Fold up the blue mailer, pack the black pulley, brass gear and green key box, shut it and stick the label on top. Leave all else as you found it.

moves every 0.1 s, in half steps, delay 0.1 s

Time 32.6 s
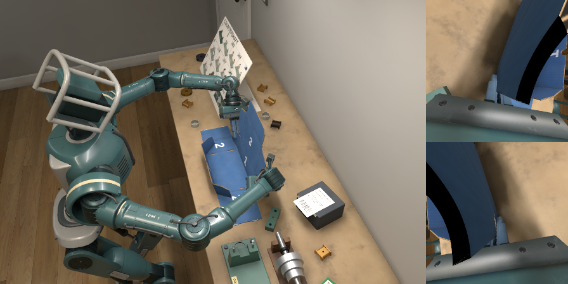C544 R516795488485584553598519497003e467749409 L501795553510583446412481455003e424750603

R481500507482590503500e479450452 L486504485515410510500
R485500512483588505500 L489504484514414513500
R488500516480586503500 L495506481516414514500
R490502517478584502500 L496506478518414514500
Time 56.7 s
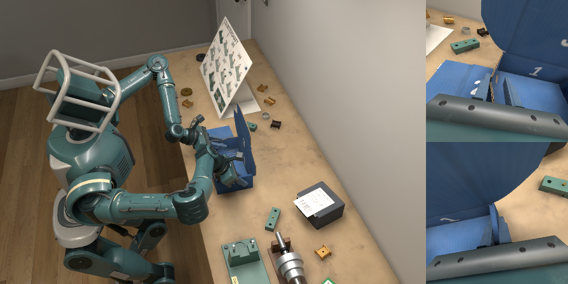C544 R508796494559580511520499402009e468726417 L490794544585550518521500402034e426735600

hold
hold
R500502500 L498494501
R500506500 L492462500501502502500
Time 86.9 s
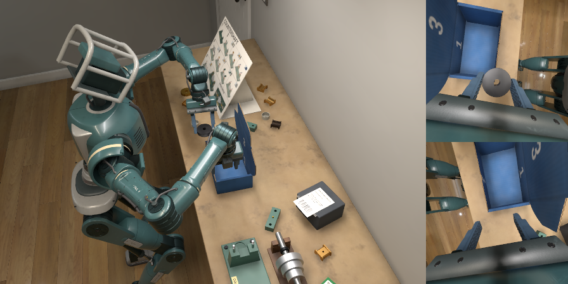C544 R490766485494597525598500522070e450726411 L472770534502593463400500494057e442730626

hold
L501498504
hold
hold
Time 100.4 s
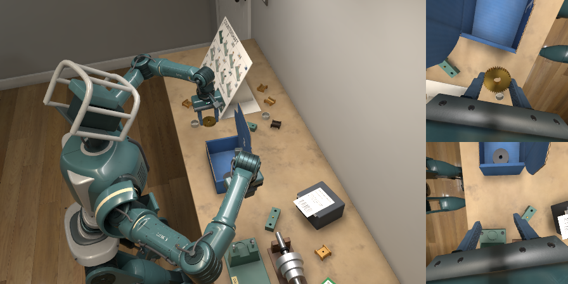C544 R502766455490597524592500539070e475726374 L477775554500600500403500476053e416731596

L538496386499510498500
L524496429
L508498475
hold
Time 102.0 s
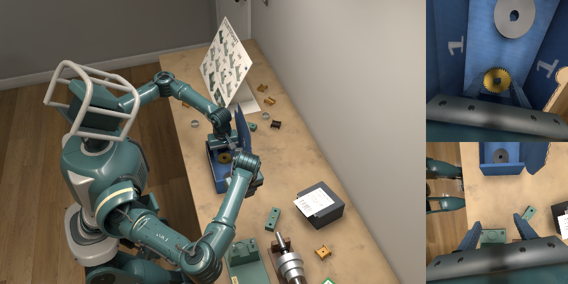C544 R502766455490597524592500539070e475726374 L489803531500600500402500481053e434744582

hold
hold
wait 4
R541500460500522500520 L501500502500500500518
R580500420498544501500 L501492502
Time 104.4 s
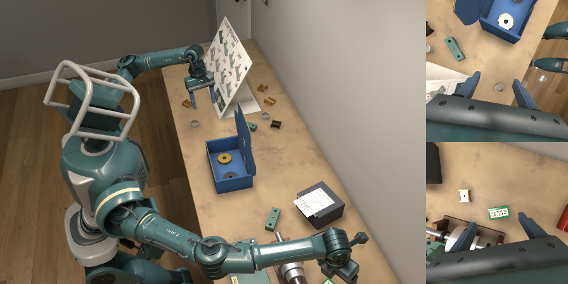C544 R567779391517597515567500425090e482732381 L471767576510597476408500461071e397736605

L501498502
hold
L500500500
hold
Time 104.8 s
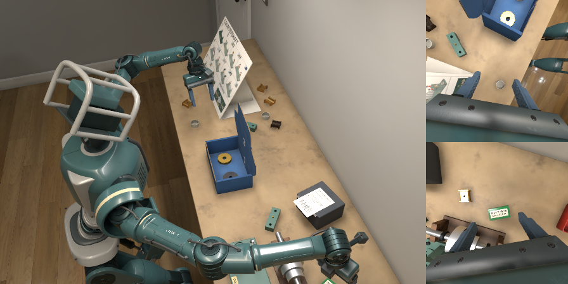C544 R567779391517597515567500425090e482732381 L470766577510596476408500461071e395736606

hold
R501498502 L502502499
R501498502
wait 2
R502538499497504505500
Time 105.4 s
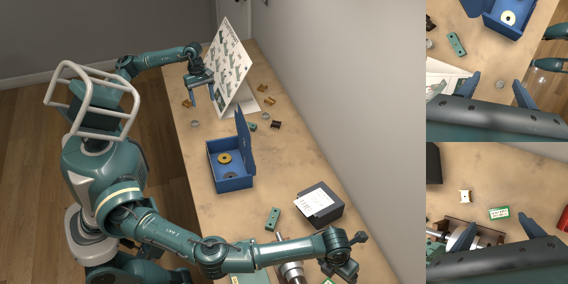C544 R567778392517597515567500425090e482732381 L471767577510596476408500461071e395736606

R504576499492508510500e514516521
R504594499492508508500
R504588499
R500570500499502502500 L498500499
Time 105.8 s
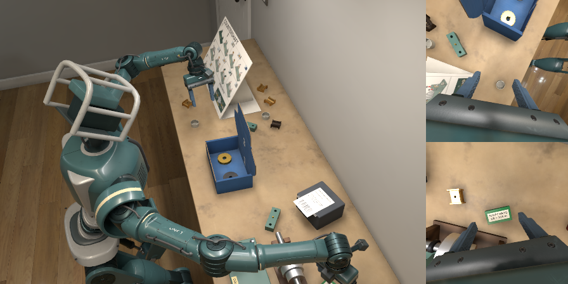C544 R567791392513599510563500423090e485735384 L471767577510596476408500461071e395736606

R500550500
R501526502
hold
hold
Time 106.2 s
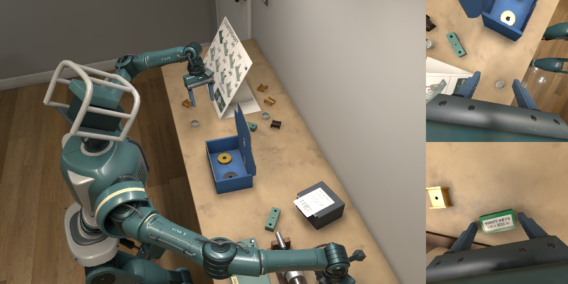C544 R567803392512599509563500422090e486740385 L470767577510596476408500461071e395736606

hold
hold
R500500500500500500495
hold
R500500500500500500495
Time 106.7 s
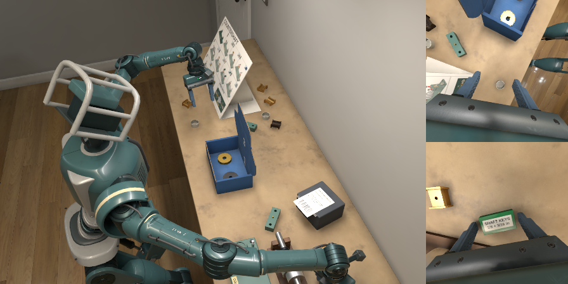C544 R567802391512599509563500422085e486740385 L470767577510596476408500461071e395736606

R500500500500500500495
R500500500500500500495
R500500500500500500495
R500500500500500500495
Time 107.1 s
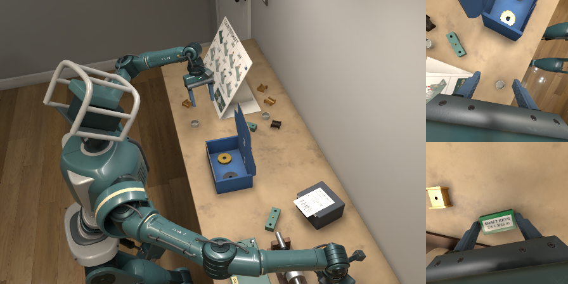C544 R567802391512599509563500422075e486740385 L470767577510596476408500461071e395736606

R500500500500500500495
R500500500500500500495
R500500500500500500495
hold
R500500500500500500495
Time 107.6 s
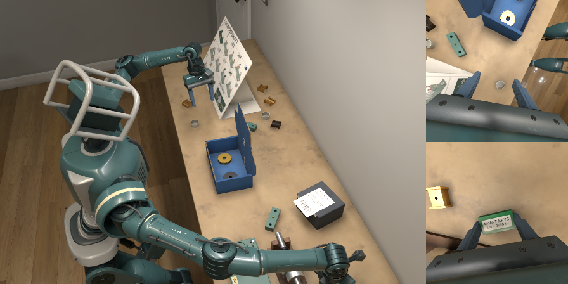C544 R567802391512599509563500422069e486740385 L470767577510596476408500461071e395736606

R500476500
R500434500
R498400501
R497392503
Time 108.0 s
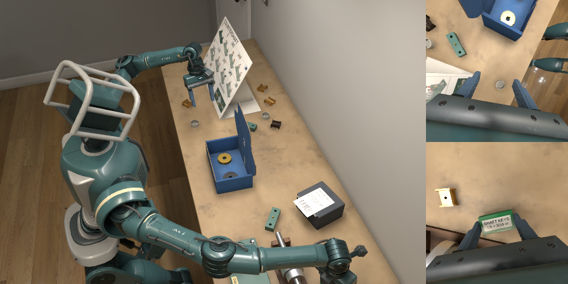C544 R567794391512599510563500422068e485738385 L470767577510597476408500461071e395736606

R484404519500496500500
R465424540500490500500
R442444561500484500500
R426458580500482500500
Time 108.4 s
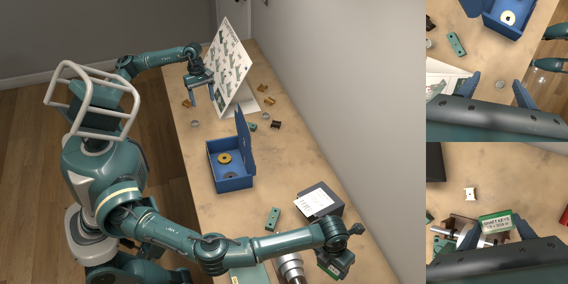C544 R562775397512599510566499425068e482730382 L470767577510596476408500461071e395736606

R418466588501480502500e465488462
R414468594501478502500e472488472
R414468594502476501500
R414470594502476501500
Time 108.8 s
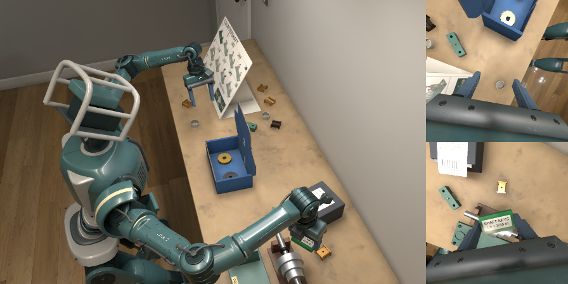C544 R543766418511599512578499438068e474727372 L470767577510596476408500461071e395736606

R416470593501478502500
R416468593501478502500
R416468595501478502500e506476515
R414468596501478502500e510470522
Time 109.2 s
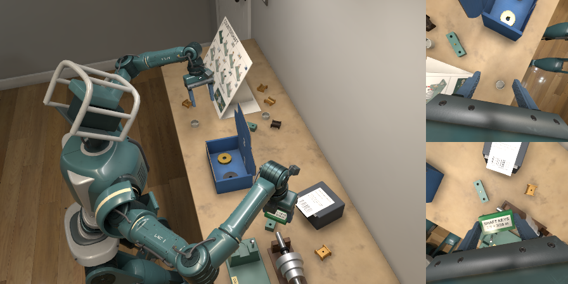C544 R527761435509599513586499449068e473726372 L470767577510597476408500461071e395736606

R416468595501478502500e512464528
R418470595502476501500
R420476596501474502500
R425484599501472502500
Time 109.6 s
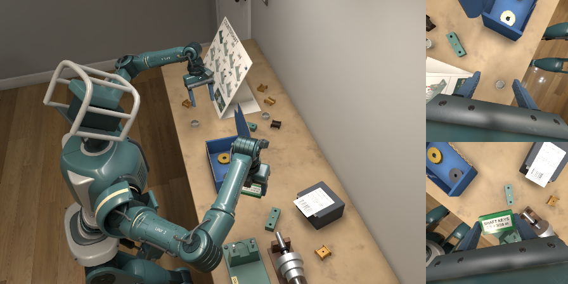C544 R509754454506599514593499464068e476719378 L470767577510597476408500461071e395736606

R431494604501470502500
R437504604502466501500e528466571
R442514609502462501500
R449524609500460500500
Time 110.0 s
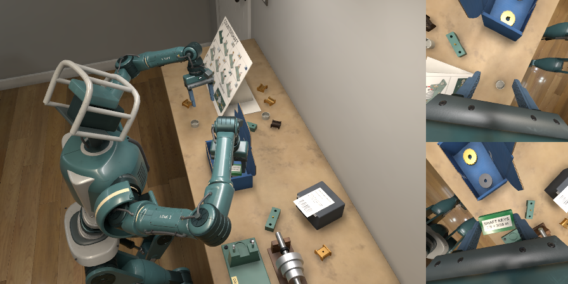C544 R495753475502599515599500487068e481712391 L470767577510597476408500461071e395736606

R454534614500456500500
R461538614502454499500
R463542616502454501500e522506612
R463544616500454500500
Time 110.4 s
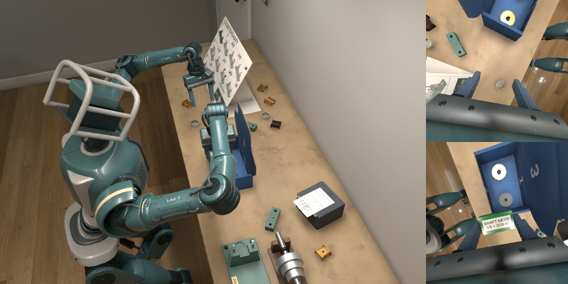C544 R485761499497599515598500519068e488710413 L470767577510597476408500461071e395736606

R470534589500464500500
R487516545502482499500
R500504508
hold
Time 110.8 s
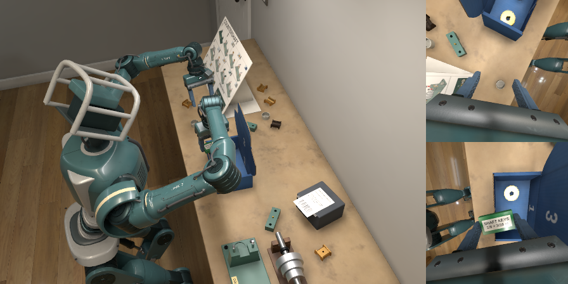C544 R479766514494599514592500539068e490712431 L470767577510597476408500461071e395736606

hold
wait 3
R502500499
hold
hold
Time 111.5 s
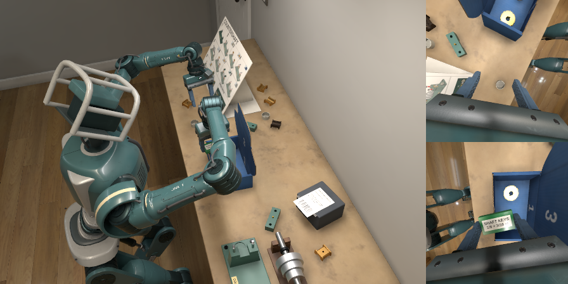C544 R480766514494599514592500539068e490712431 L470767577510596476408500461071e395736606

hold
B498501498
B493507491
B486516482
B479524473
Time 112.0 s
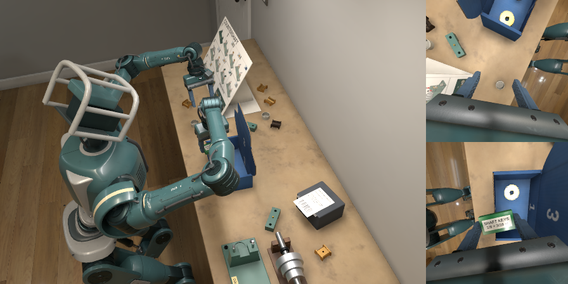C544 R478767513494599514593500537068e488712430 L470767576509597476407500462071e395736606

B474530466
B472532462
B472532463
B474530466
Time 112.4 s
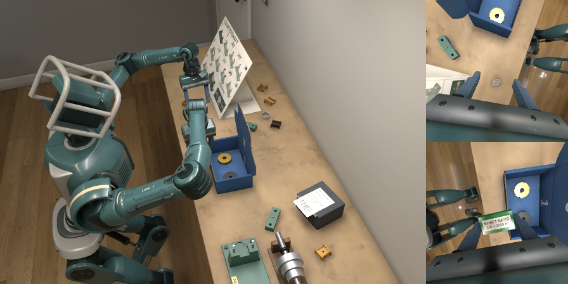C544 R465766511496599515597500526068e465712427 L464767575507597475404500473071e393736613

B479525471
B485518478
B492510488
hold
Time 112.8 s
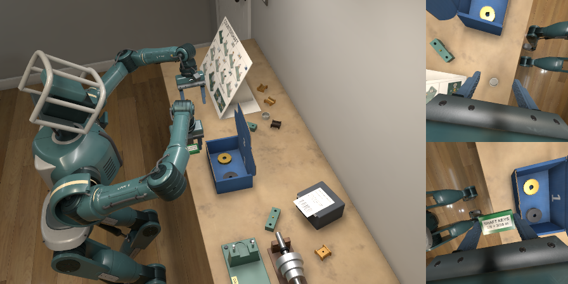C544 R458766511497599515598500520068e453712427 L461767575505596474402500480071e393736617

hold
hold
hold
hold
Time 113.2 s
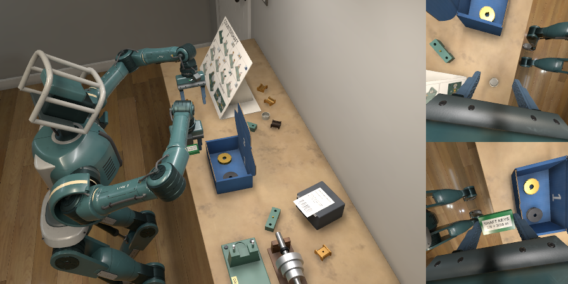C544 R458766511497599515598500520068e452712427 L461767575505597474402500480071e393736618

R538510508
R575520517
R593526520
R590524519
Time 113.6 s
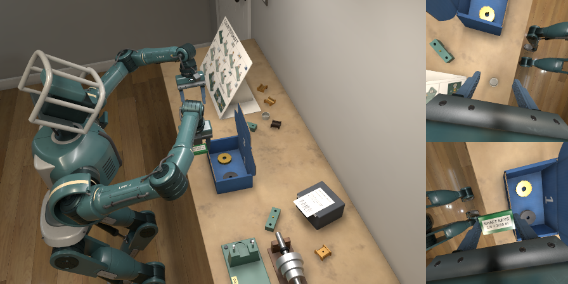C544 R468769513497599515598500520068e454715430 L461767575505597474402500480071e393736618

R590522519
R586522518
R553514513
R520506505
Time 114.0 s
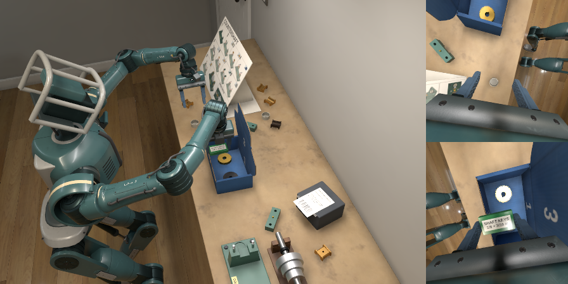C544 R486774517497599515598500520068e456721439 L461767575505597474402500480071e393736618

hold
hold
R500498500500498500500
hold
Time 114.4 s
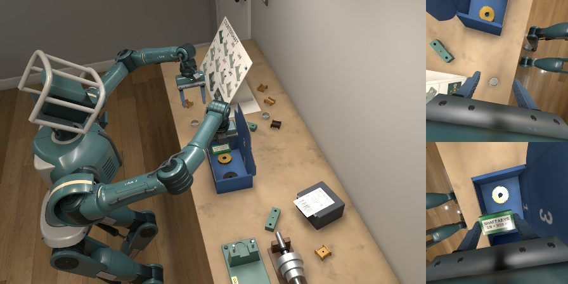C544 R487774517497599515598500520068e456722441 L461767575505596474402500480071e393736618

R509520502500502500500
R527560501500504500500
R531594500
R519610501e510550508
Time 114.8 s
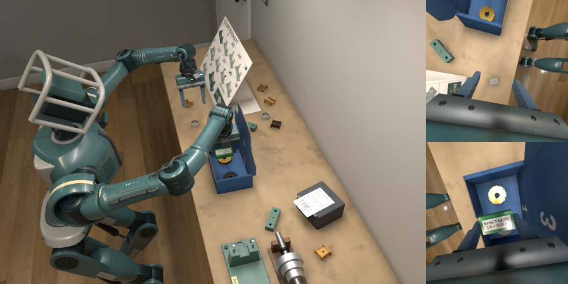C544 R490782517497599515598500519068e457725442 L461767575505596474402500480071e393736618

R504598501e507540502
R498576501
R499548498
R500520500
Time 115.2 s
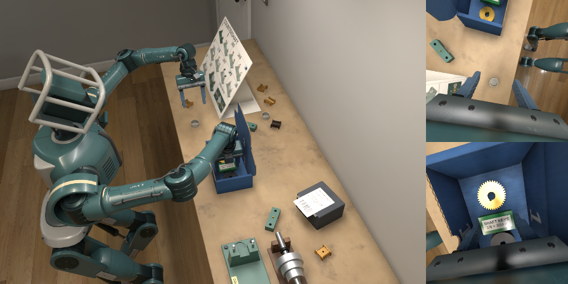C544 R491801518497599515598500519068e459734443 L461767575505596474402500480071e393736618

R500502500
hold
hold
hold
R500502500500500500511 L550492486484500496464
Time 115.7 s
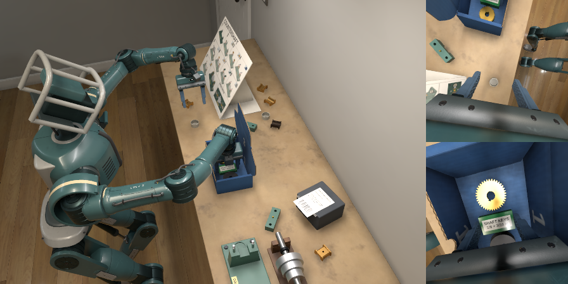C544 R491802518497599515598500519068e459735443 L461767575505596474402500480071e393736618

R500494500 L600484471469500494500
R502456499 L625482464461502494500
R500414500 L619480466461502492500
R496398501 L609480468462500492500
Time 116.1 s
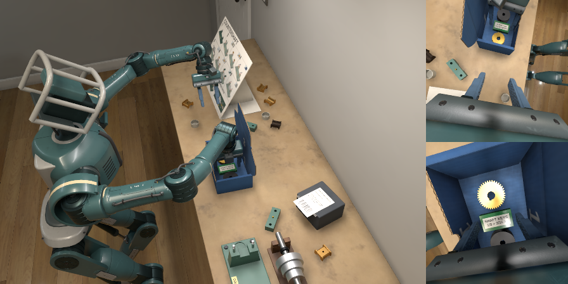C544 R492796517497599515598500519079e459734443 L481764569508589454402499481046e404737611

R494408500 L602482470467500492500
R487414491 L579488479476500494500
R475414478 L540494487
R474418451
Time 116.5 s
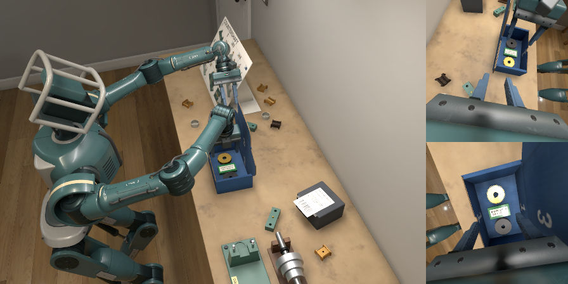C544 R490776516497599515598500519079e457724441 L499761564512577437402499481035e420738597

R492428417
R510436394e481470414
R519438385
R517438388
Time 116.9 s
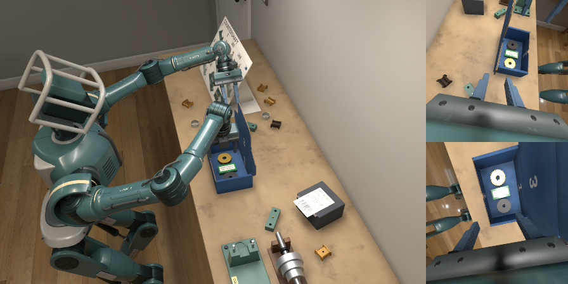C544 R489759495498599516598499519079e453715422 L500760564512577437402500481035e420738595

R518438390
R523448401505502503500
R534466420514502505500
R551494451526500505500
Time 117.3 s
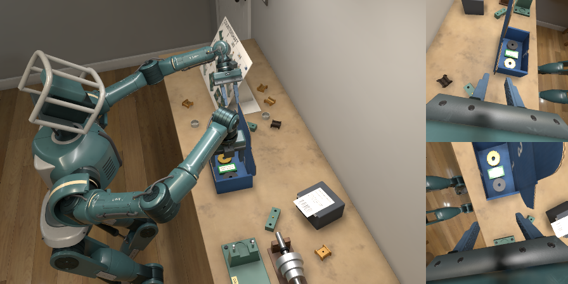C544 R494749477497598518598500518079e449714411 L500760564512577437402500481035e420738595

R570524483541498507500
R586546512555500510500
R595560530561500510500
R577552531550500507500
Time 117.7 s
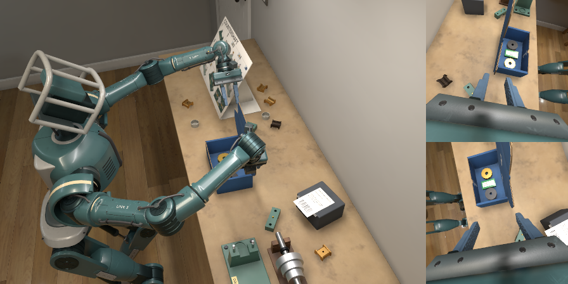C544 R509755474490587549598500519079e451724408 L500760564512577437402500481035e420738596

R540528516526500503500
hold
hold
R501500502500502500500
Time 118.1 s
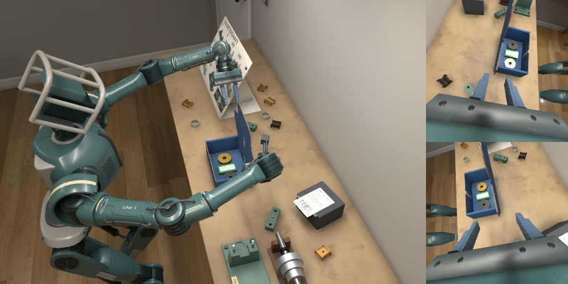C544 R516760477488577563598500519079e455732413 L500760564512577437402500481035e420738596

hold
hold
hold
R498520517500500500460 L506520484
R497538534500500500460 L510538468
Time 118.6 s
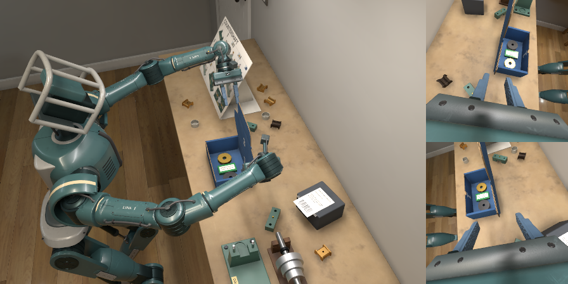C544 R517760477488577563598500518079e455733413 L500760564512577437402500481035e420738595

R495550543500498500460e505516509 L512550459
R496544538500498500464 L508544462
R499528525500500500500 L505528474
R501510510
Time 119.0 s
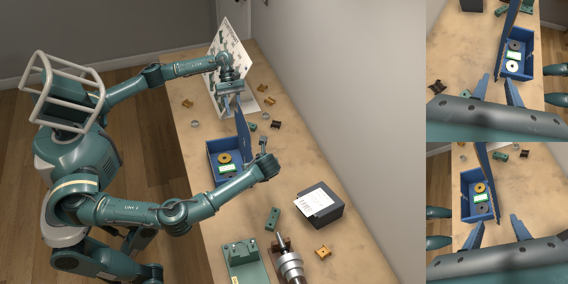C544 R516768485488577563598500519052e456736415 L502769557512577437402500481035e422742594

L500500500
hold
hold
L500500500500502500500
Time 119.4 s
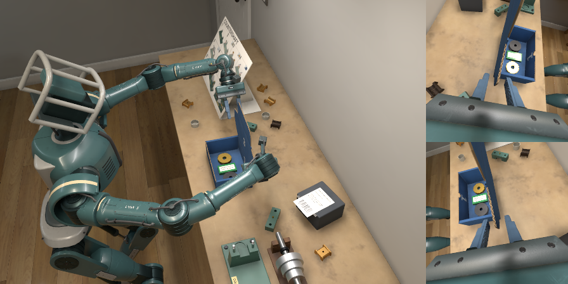C544 R516770486488577563598500519034e457736416 L502770556512577437402500481035e422743594

R500500500500500500466 L500500500500502500466
hold
hold
hold
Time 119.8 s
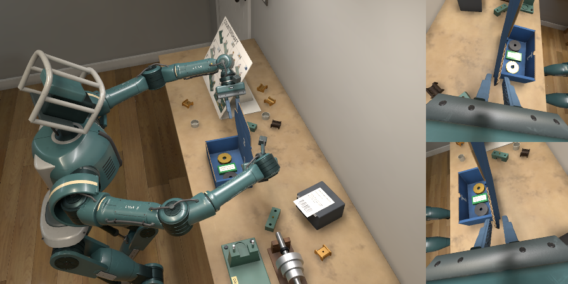C544 R516770486488577563598500519015e457736416 L502770556512577437402500482016e422743594

hold
hold
hold
hold
R496500499500512500500 L496500499500486500500
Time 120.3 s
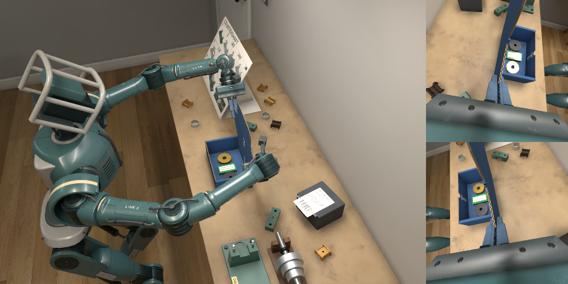C544 R516770486488577563598500519002e457736416 L502770556512577437402500481002e422743594

R487500499500536500500 L489498497500464500500
R479500499500552500500 L480498495500448500500
R473502501499562498500 L477498490499438498500
R470502504499570496500 L473498485499432498500e437488557
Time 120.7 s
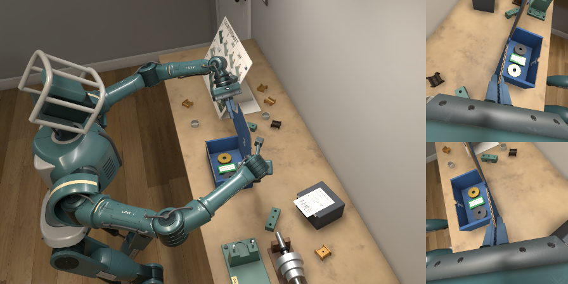C544 R513770486506576564600499491002e451734401 L499771555529577443411501455002e411745606

R469502508501570496500e463446454 L474498482499432496500e446476544
R474504509503562495500e471438479 L478500481498438494500
R476504511503558495500e484444500 L482500480496440495500
R476504513503556495500e495466512 L484502479496444495500e501494502
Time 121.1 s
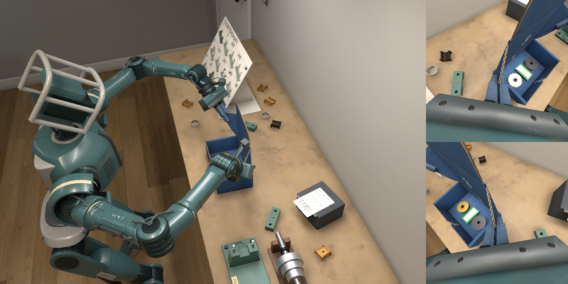C544 R508770488536574557587497450002e445726395 L495771552553575461437504422002e403741612

R479504516503558495500e508482521 L485502477496444495500e514508492
R482506517505558495500 L487504476494442493500
R483506521508562492500 L491504474493436489500
R481508522511566487500 L490506472491434484500
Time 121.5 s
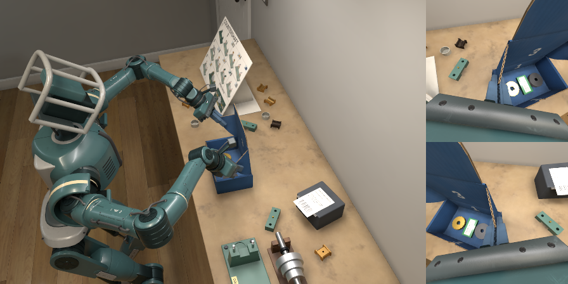C544 R503771491561570536554496416002e447720401 L492772547571570489481504402002e407742609

R479514522516564475500 L488514472493438473500e555508452
R480520518518552466500 L485518477493448465500e546514456
R484518511514530467500 L488516487495470466500e526512474
R490516503508510475500 L492514494500490475500e509506494
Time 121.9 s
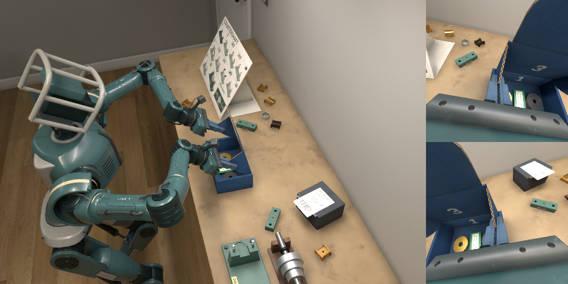C544 R499773495581556515518500402002e453721414 L489774542581556517520500402002e415743602

R494512500503502481500 L493510498501500481500e500496500
R494512500502500479500 L493512498503500481500e502496499
R494514500502500479500 L492512494503502481500e508462490
R493512498502500479500 L491514488501502481500e520408466
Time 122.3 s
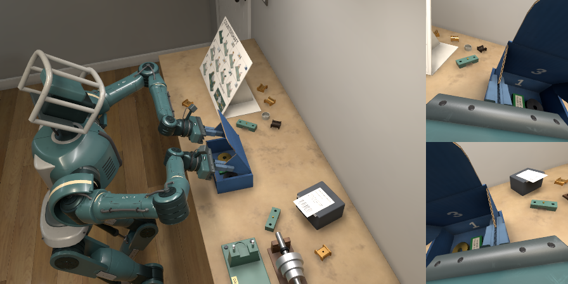C544 R497776495590541514514502401002e455725417 L488777541589540521524498403002e416744601

R493510498503502481500e508508521 L489512491502502483500e525366433
R496506499503500487500e505500519 L493508498501502489500e515394440
R499502502 L497502503501502496500e504448470
R501500504499500498500 Le498484494
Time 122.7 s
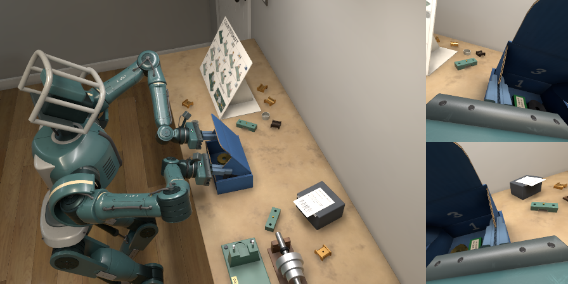C544 R496778494595528515514503401002e456727420 L486779541594528522523498403002e421723591

hold
hold
R500498500499500498540
R500498500499500498540
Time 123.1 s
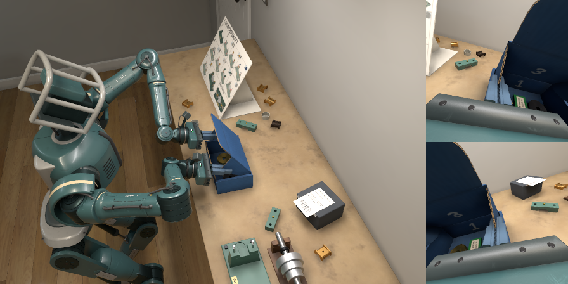C544 R496778494595528515514503401002e456727421 L486779541594528522523498403002e421721589

R500500500499500498540
R500500500499500498533
hold
R500500500
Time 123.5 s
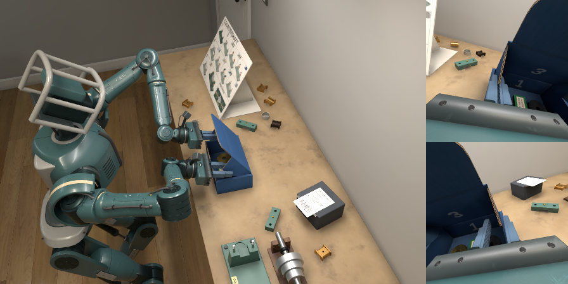C544 R496778494595528515514503401033e456727421 L486779541593528522523498403002e421721590

hold
hold
R498500499
R473494491496492499500e493478489
R440484479487484499500e483448484
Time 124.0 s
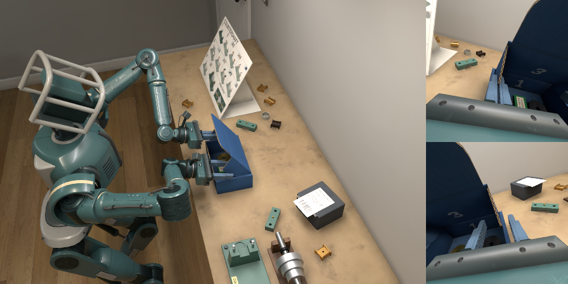C544 R495778494595527515515503401048e456726420 L486779541593528522523498403002e421721590

R438466463477478515500e458418445
R457454449466474534500e427404406
R483448453462472543500
R502450468462470543500
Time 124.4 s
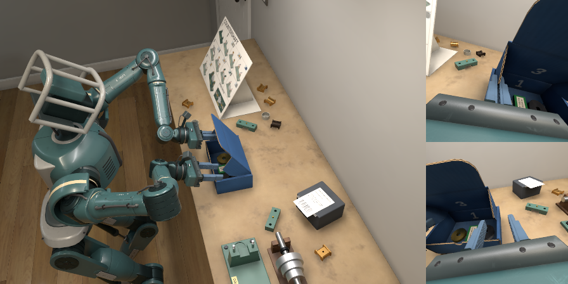C544 R485772487589540523529490405048e448713410 L486779541594528522523498403002e421721590

R514450475464468543500
R521450484465464539500
R527450499469458531500
R532454510470454529500e509502510
